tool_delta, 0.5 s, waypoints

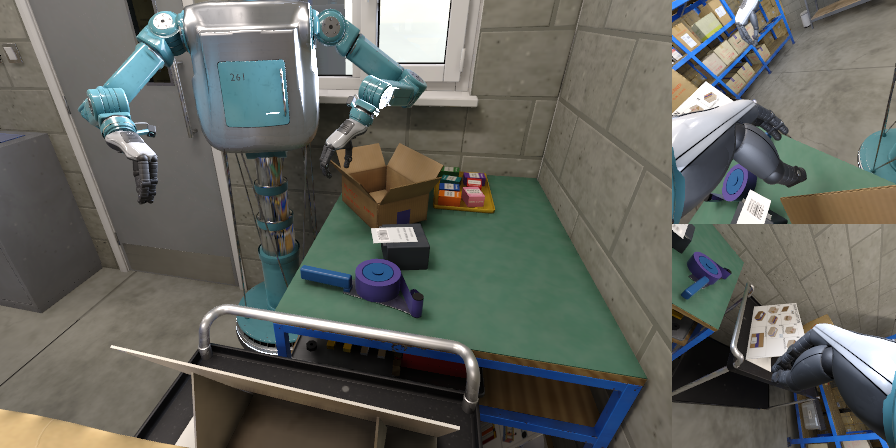R -405 316 694, 0 94 -35, 76 -22 -62, 0, tips 15 41 124, 22 51 125, 5 50 125. L -8 368 968, -10 98 16, 73 -4 68, 59, tips 15 -10 125, 21 -84 125, 4 -84 125. Base. Camera 1409, -1 49 87, 100 3 0

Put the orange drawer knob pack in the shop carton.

R500500500t501503499i500497499m500500499 L371637479491491475501t500500500i500500500m500500501 B500500500
